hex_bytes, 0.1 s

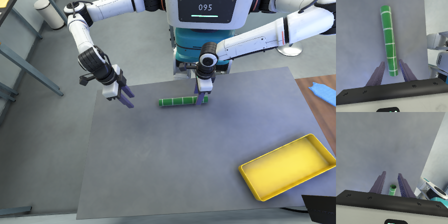R -239 591 359, 15 99 0, -5 1 100, 44. L 67 651 393, -10 99 -2, -5 2 100, 53. Base. Camera 694, -10 89 44, 99 11 0

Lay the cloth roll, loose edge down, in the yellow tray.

805803804800800800A788D480C8287EF7AF7F7A0D800800800
